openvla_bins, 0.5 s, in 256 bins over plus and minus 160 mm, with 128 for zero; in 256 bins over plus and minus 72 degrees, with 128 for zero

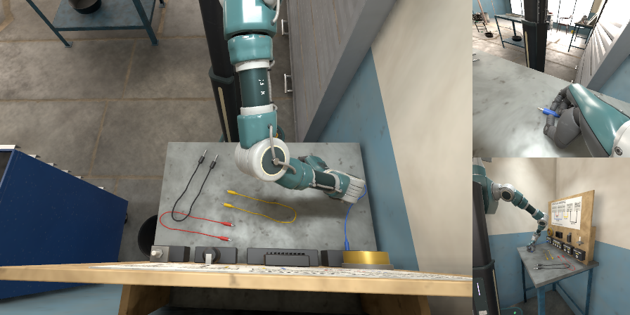R 221 57 921, -42 36 83, -5 -93 37, 0, tips 18 35 105, 19 57 107, 7 43 70, -10 40 62, -21 39 56. Base. Camera 1705, -5 -37 -93

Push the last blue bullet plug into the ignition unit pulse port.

119 133 102 124 125 115 0 128 127 128 128 128 128 128 129 125 128 129 126 128 129 127 128 128 128
